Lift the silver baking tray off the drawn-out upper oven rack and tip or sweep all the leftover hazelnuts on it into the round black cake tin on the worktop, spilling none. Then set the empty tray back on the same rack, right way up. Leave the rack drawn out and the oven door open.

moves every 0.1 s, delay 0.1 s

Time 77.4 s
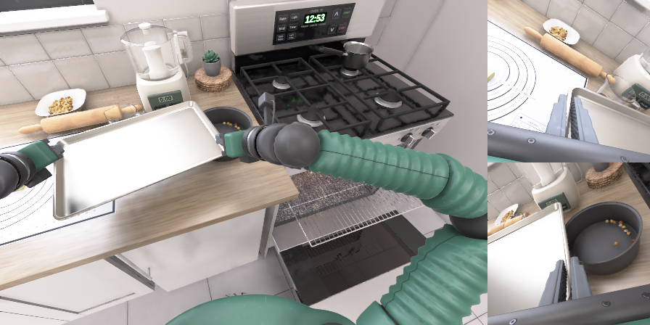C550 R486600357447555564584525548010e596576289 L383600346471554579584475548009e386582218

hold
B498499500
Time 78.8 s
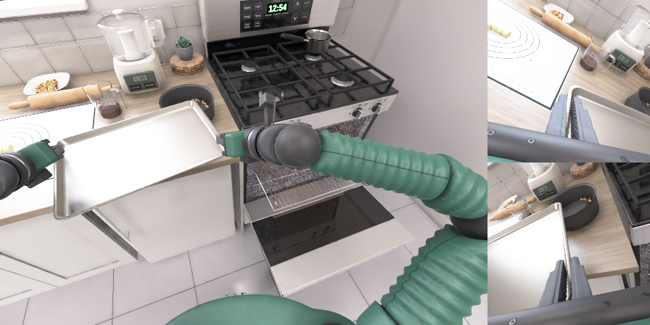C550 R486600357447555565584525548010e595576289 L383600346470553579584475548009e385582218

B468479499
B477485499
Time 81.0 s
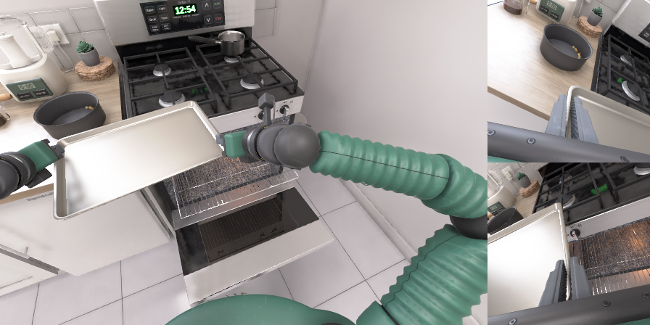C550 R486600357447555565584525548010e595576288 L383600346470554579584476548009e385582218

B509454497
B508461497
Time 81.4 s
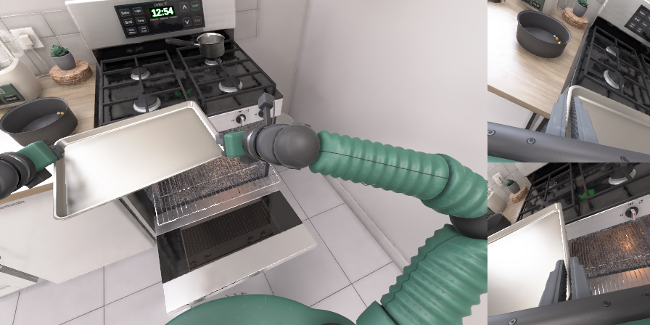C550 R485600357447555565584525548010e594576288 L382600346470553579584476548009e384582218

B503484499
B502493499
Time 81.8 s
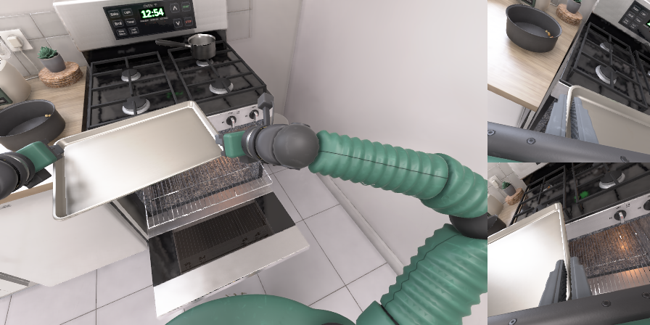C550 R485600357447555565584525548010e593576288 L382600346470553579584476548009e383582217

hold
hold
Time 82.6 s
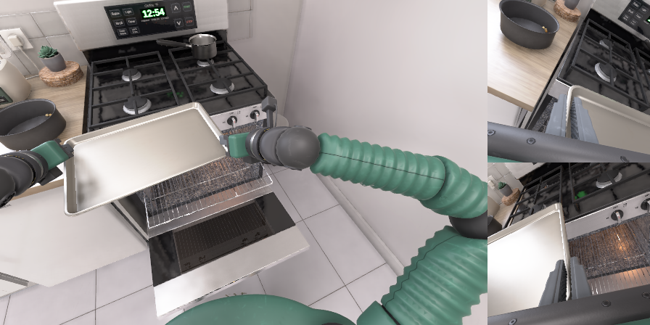C550 R489605361448555565585525547010e597579289 L386605352472554579585475547009e385581223

R524535526502503500500 L524534533499503501500
R524539522502503500500 L523538529499503501500
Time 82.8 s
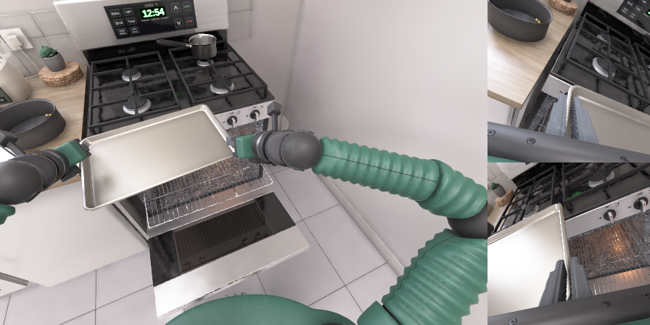C550 R493612366449555566586525545010e599582290 L390612359473554580586476546009e384581230

R523543518501503500500 L522542525499503501500
R521547513501503499500 L521546519498503501500e492522532
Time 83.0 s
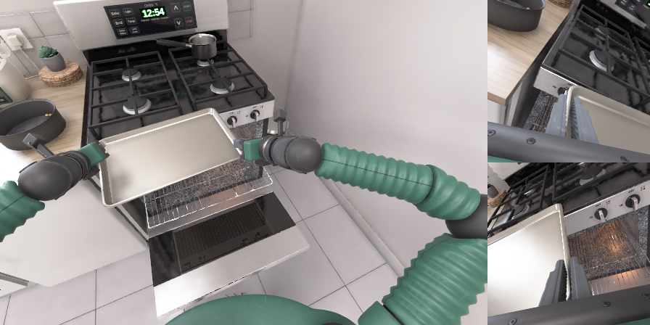C550 R498620371450554568586525544010e602587290 L394620365474554580586476544009e383583237

R520550508501503499500 L519549514498503501500e492527530
R519551506 L518550510e493529527
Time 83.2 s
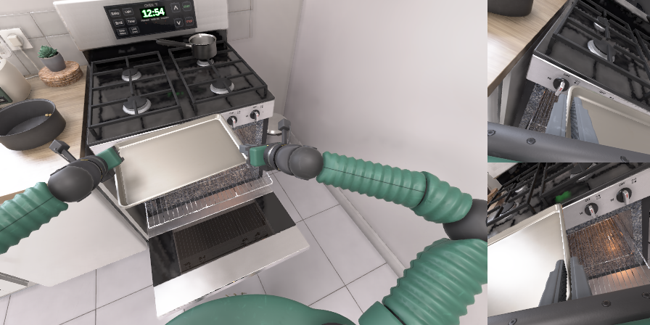C550 R502630374451554568587525543010e604592291 L398630370475554580587476543009e381587244

R518551505501502500500 L518550509499502501500e494530525
R518551505501502500500 L518551509499502501500e496531525
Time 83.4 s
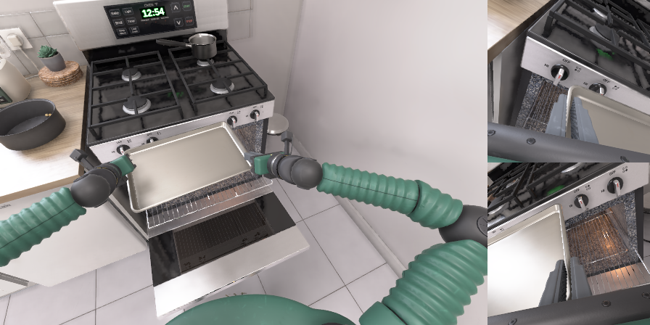C550 R506641376452554569587525542010e607598291 L402641372476554581587476542009e380594250

R518552505501502499500 L517551509499502501500
R516552507501502499500 L515551511499502501500
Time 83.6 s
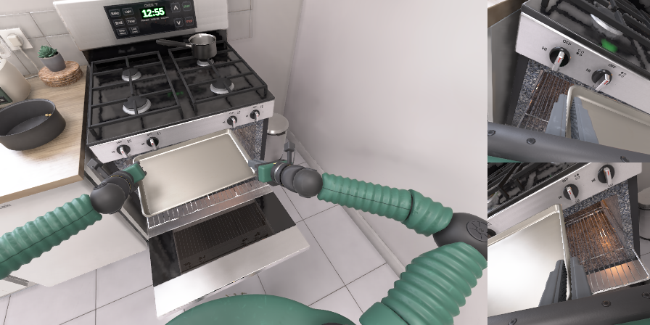C550 R509652377452554570588525541009e610607291 L406652374477554581588475541009e379601255

R513552510 L512550515499502502500
R508550516501502499500 L507549520498502502500
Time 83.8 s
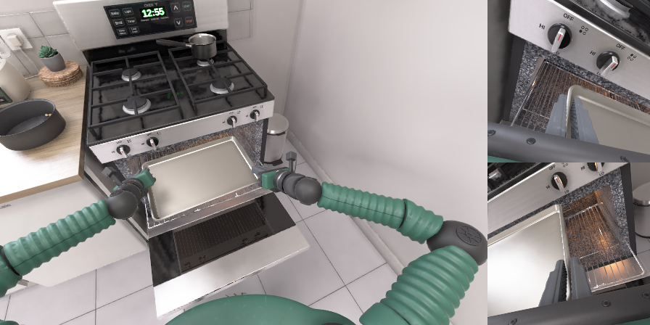C550 R512663379453554570588525540009e611615291 L409663377478554581588475540009e378609260

R502548522501502499500 L502547525
R496545528501502499500 L496544529499502501500
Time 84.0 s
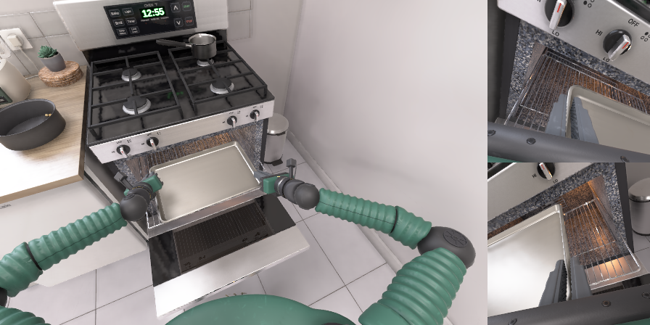C550 R514674382453554570588525540009e611623292 L411674381479554581589476539009e380616265

R492542531 L492541533
R490540533 L490540535
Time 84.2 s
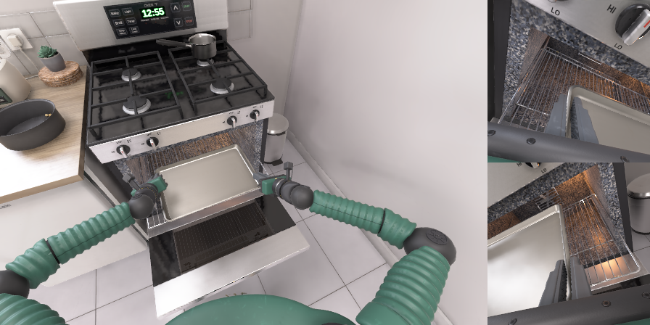C550 R514684388454554571589525539009e607630295 L410684387480555581589475539009e382623270

R490540534500502499500 L489539535
R489540534 L489538535
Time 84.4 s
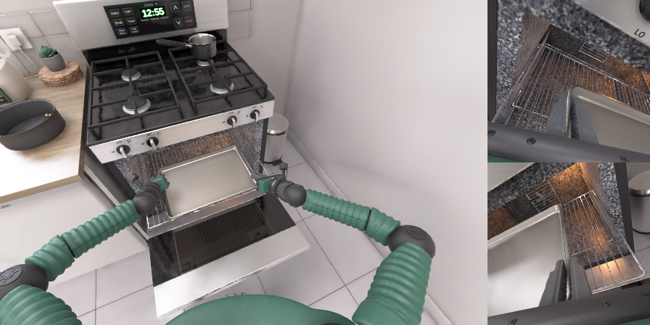C550 R512692396454554571589525539009e602636299 L408693395481555581589475538009e385629275

R489540533 L488537534500501503500
R489538531 L489536532
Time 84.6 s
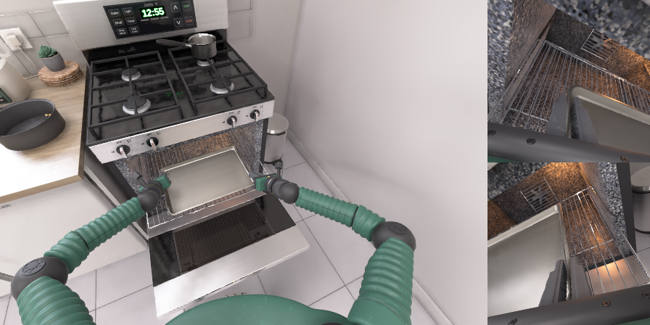C550 R510701403454554571589525538009e595640303 L406702403481555581589475538009e390635280

R490535527 L489533528
R492529519 L491526520
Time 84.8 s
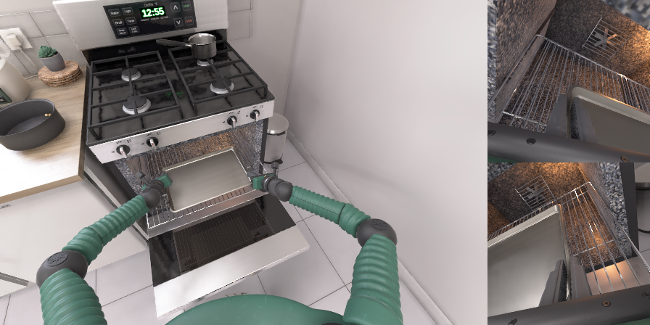C550 R507710410454554571589525538009e588644307 L404711410481555581589475538010e397640285

R494523511 L494519512
R497515505 L496511505
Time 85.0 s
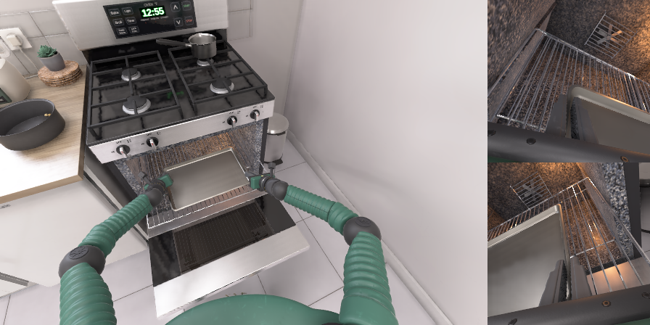C550 R506716415454554571589525538009e581647309 L402718414481555581589475538010e403645289

R499509501 L498505501
R500504499 L499500499
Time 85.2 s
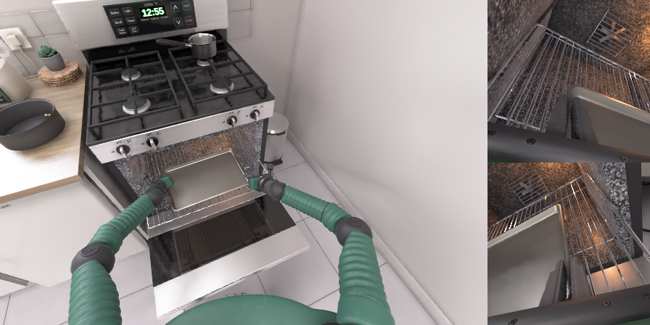C550 R505720416454553571589525538009e578649310 L401722416481555581589475538010e406647291

L499499499
hold
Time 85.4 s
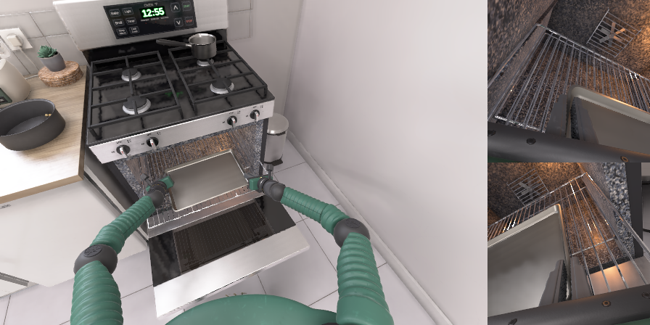C550 R505721417454553572589525538009e577651310 L401722416481554582589475538010e406648291

hold
R500501499500501498511 L499500500500500501511
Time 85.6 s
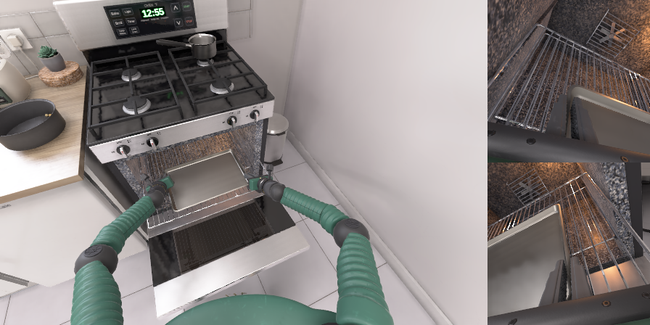C550 R505721417454553572589525538009e577651310 L401722416481554582589475538010e407648291

hold
hold
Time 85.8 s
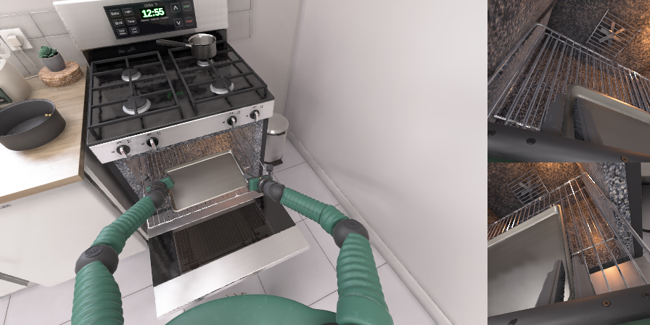C550 R505722417455553572589524538020e577651310 L401723416481554582589475538021e407649291

hold
R502494498500500500500 L499493497
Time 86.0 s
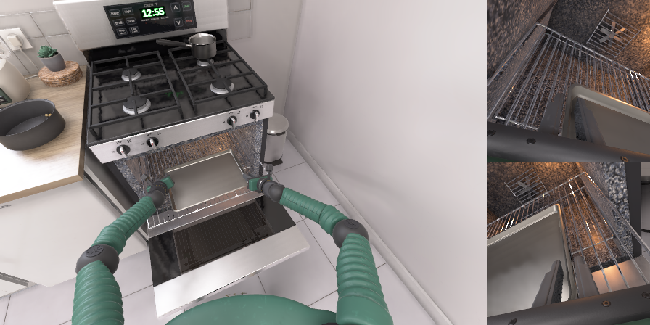C550 R505722417456554572590524537020e577651310 L401723417481554582589475538021e407649291

R504487496 L498486494
R509478491 L498477488
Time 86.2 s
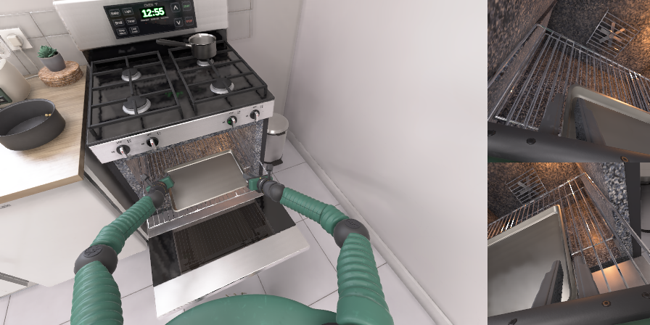C550 R505721417456554572590524537020e577651310 L401722416481554582589476538021e406648291

R514471483 L501470479
R519469475500500500525 L505468469500500500525
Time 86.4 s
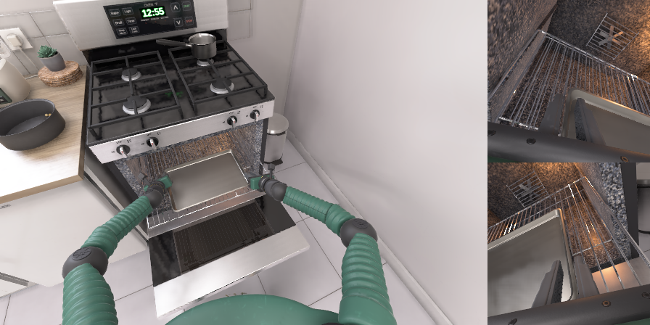C550 R507716414456553572590524537020e581649309 L401716413480554582589476538021e402646289

R522471466 L509470461
R522475463 L511474459
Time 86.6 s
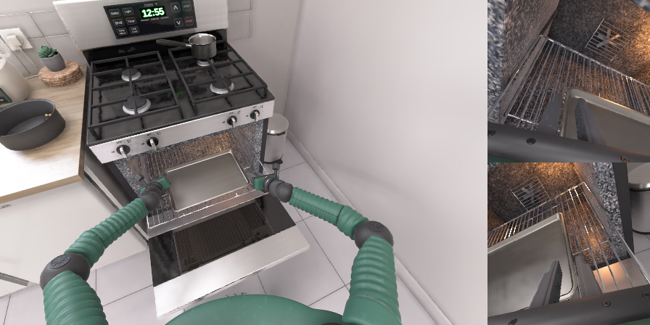C550 R510711410456553572590524537024e589646306 L402712408480554582589476538023e395642284

R520478464 L510477461
R516482471 L508481468
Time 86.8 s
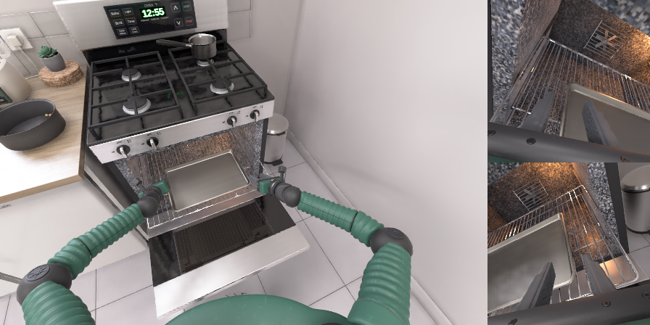C550 R516704401456553572590524537045e597644301 L404705398480554582589476538046e389639277

R512487479 L506486477
R507492487 L504491487
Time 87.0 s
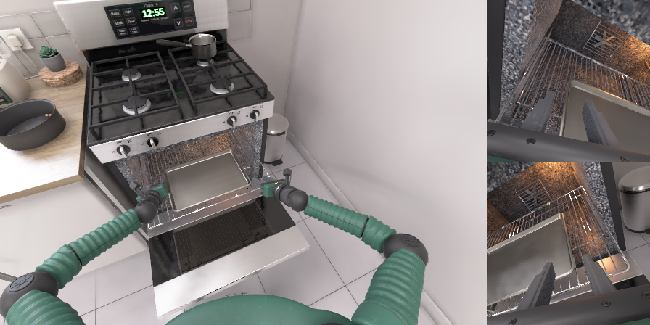C550 R519701396456553572590524537045e603642296 L406701391480554582589476538046e385637272

hold
hold
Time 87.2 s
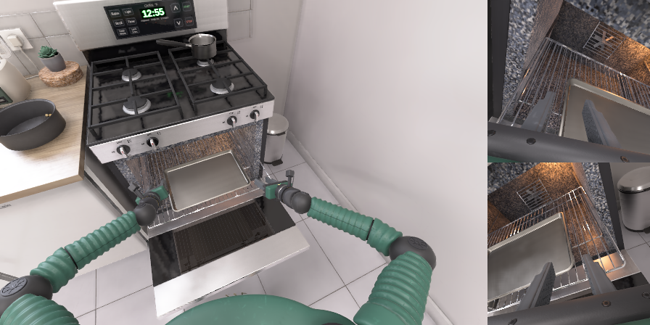C550 R520700394456554572590524537045e606641294 L406700389480554582589476538046e383636270

R500499500
hold
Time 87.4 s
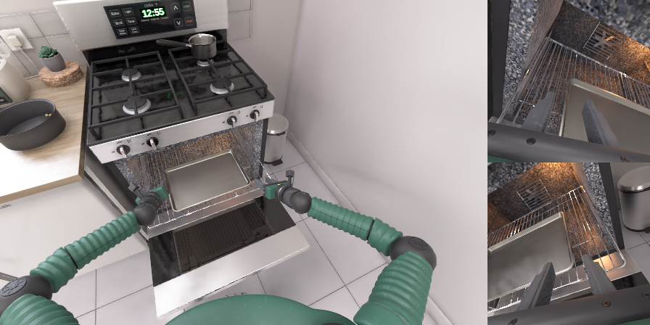C550 R520700394456554572590524537045e606641294 L406700389480554582589476538046e383635270

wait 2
L499499499
hold
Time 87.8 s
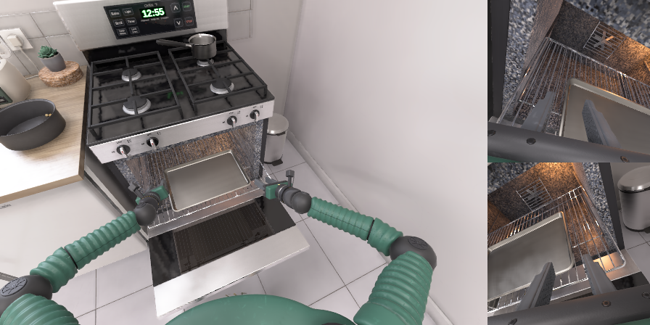C550 R520700394456554572590524537045e606641294 L406700389480554582589476538046e383635270

hold
hold
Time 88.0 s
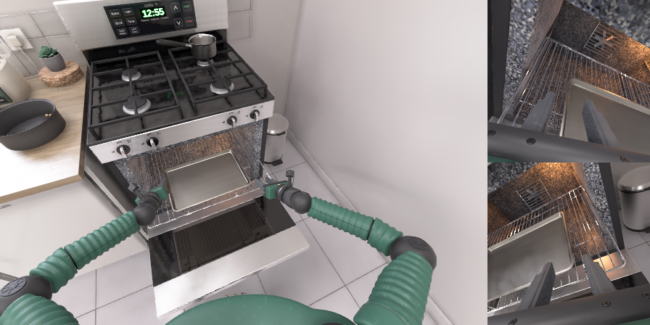C550 R520700394456554572590524537045e606641294 L406700389480554582589476538046e383635270

hold
hold
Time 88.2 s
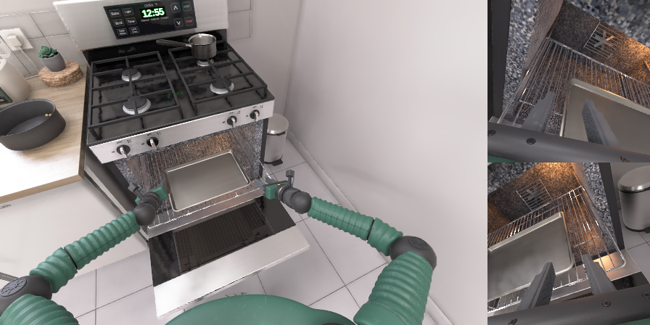C550 R520700394456554572590524537045e606641294 L406700389480554582589476538046e383635270

hold
hold
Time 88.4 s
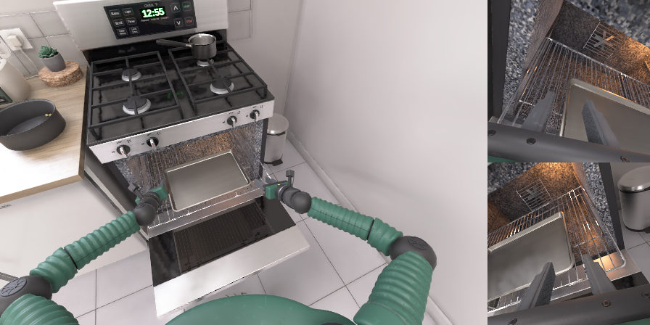C550 R520700394456554572590524537045e606641294 L406700389480554582589476538046e383635270

hold
hold
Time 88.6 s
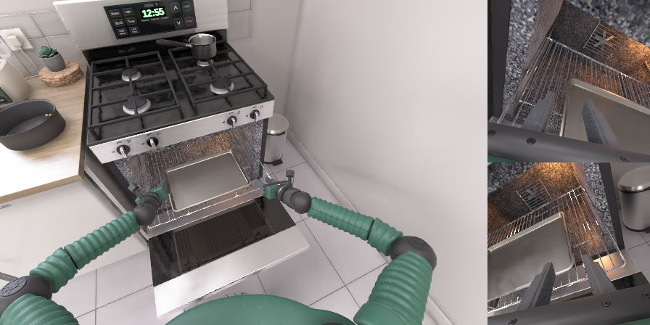C550 R520700394456554572590524537045e606641294 L406700389480554582589476538046e383635270

done
